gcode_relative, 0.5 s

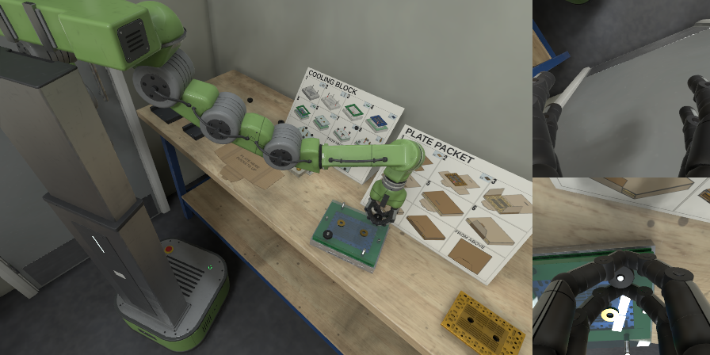R 223 -778 72, -1 0 -100, -16 -99 0, 0, tips 20 0 144, 18 6 146, -18 6 147, -18 -4 146. L 133 488 -8, 0 0 -100, -70 71 0, 126, tips 18 74 147, 18 -74 147, -18 -74 147, -18 74 147. Base. Camera -447 -696 832, 64 28 -71, 41 -91 0

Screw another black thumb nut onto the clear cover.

T1 G91 G1 X0.0 Y-0.1 Z1.1 A0.0 B0.0 C6.8 S0.0
T1 M100 (thumb) 0.5 -18.9 6.7
T1 M100 (index) 0.0 23.0 10.9
T1 M100 (middle) 0.0 24.2 11.1
T1 M100 (ring) 0.0 -24.8 11.3
